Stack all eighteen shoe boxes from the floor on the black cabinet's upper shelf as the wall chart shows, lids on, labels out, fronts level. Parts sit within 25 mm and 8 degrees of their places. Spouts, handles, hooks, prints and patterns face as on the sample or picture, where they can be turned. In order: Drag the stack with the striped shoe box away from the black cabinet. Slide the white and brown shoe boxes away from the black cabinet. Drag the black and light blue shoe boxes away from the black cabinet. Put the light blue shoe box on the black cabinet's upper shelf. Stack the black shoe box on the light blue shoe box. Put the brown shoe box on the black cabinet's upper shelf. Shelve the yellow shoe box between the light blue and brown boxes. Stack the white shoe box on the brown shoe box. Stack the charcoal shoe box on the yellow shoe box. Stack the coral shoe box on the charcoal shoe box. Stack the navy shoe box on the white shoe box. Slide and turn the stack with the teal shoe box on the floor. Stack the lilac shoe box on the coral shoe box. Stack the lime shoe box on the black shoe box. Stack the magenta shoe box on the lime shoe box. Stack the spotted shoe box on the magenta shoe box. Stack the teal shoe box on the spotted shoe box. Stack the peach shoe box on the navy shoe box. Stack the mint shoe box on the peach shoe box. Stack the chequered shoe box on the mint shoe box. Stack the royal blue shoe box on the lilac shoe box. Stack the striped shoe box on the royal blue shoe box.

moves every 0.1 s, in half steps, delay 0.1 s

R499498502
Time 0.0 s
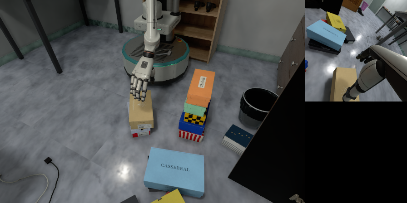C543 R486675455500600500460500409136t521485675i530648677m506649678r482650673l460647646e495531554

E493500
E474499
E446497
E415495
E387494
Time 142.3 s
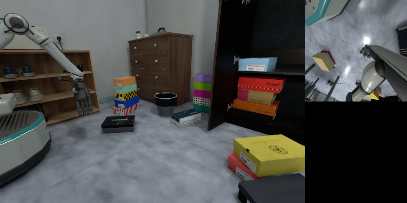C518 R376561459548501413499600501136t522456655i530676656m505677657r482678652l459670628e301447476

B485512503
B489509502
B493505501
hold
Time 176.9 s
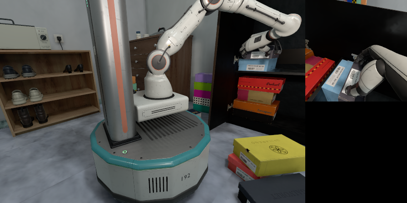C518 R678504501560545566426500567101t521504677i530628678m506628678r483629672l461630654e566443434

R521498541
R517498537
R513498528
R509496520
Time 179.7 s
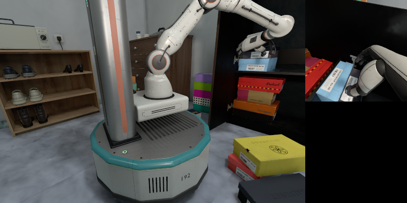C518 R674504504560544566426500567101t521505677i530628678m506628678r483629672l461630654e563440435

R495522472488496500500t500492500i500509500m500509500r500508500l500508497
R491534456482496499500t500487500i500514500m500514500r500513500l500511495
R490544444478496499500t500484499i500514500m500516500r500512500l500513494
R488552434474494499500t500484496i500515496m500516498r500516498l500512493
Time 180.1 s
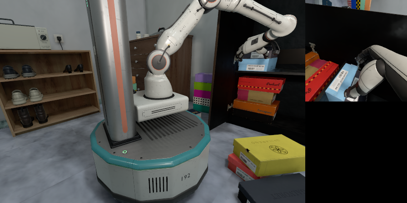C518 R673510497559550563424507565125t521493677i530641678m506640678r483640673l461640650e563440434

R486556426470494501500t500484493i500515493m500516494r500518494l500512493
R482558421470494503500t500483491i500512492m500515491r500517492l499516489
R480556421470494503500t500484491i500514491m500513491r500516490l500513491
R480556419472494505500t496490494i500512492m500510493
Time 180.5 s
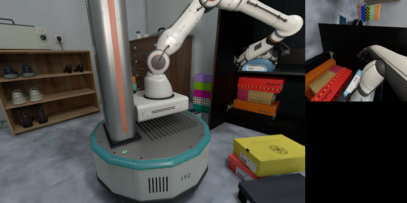C518 R669523480556563554421520559136t521472668i530657670m506660670r482661666l461656640e563440431

R478556423472494505500t498496496i500508495m500506496l500507494
R476556423472494507500t501499498l499506495
R472556421474494509500
R470556423476494509500
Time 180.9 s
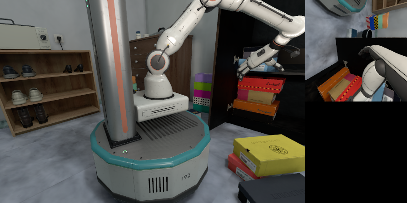C518 R664536463551574543418528549136t520466663i530668664m506668665r482669660l460665633e564440428

R468558423476494509500
R466558425476494511500
R466556425476492513500
R464556427478492513500
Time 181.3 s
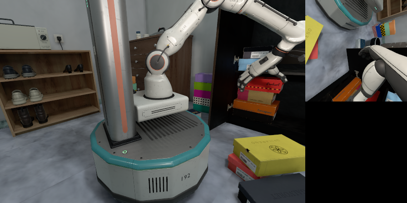C518 R657550446543584533413529540136t520466663i530668664m506668665r482669660l460665632e565442426

R462556427478492513500
R460556429478492513500
R458556429480492513500
R456558427480492515500
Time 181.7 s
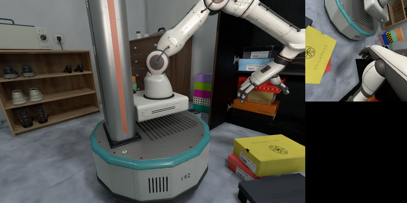C518 R648563429533592522408526529136t520466663i530668664m506668665r482669660l460665632e568444423

R458554429480492515500
R456554429482492515500
R456554429482490515500
R456554429481490517500
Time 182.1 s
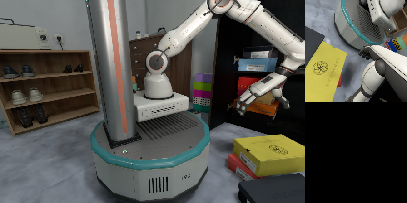C518 R638575413522597511404519520136t520466663i530668664m506668665r482669660l460665632e571449420

R456554429481490517500
R460548435484490516500
R466542443486490514500
R473532455488492510500
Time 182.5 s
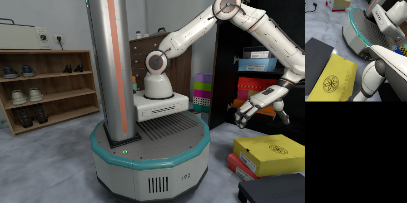C518 R628587397510600501401510510136t520466663i530668664m506668665r482669660l460665632e576455416

R481522469490494508500
R488510484
hold
hold
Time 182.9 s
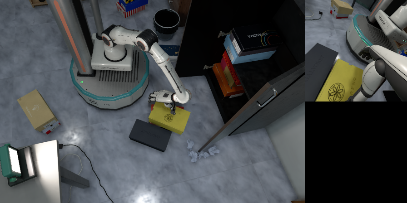C565 R537873417503600494414505551136t520466663i530668664m506668665r483669660l460665632e507741459

hold
hold
hold
B500500497
B500499492
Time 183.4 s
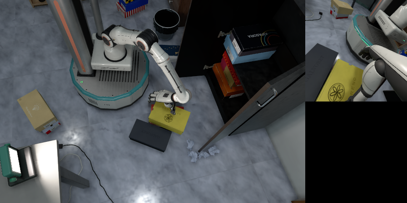C565 R537873417503600494414505551136t520466663i530668664m506668665r482669660l460665632e507741460

B500498486
B500497480
B501497474
B501496468
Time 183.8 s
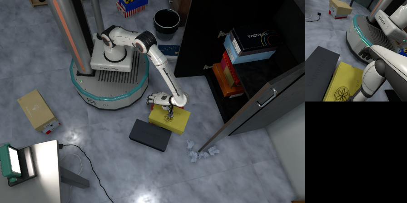C565 R533873411502600494417505556136t520466663i530668664m506668665r482669660l460665632e505741456

B501496463
B500495458
B500495454
B501494448
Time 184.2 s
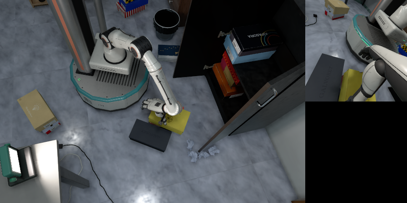C565 R521873398502600494424505565136t520466663i530668664m506668665r482669660l460665632e499741447

B501493442
B501492438
B500492435
B501492432
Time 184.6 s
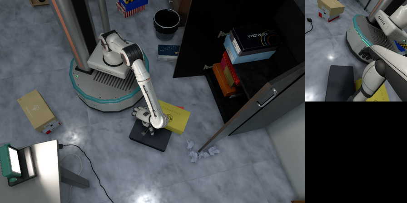C565 R500873382500600494437505577136t520466663i530668664m506668665r482669660l460665632e488741434

B501492428
B501491424
B500490422
B501490419
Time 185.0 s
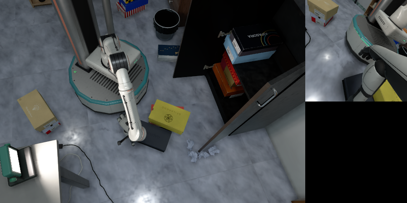C565 R471873367499600494455505589136t520466663i530668664m506668665r482669660l460665632e471741421

B501490419
B501490418
B500490414
B500490414
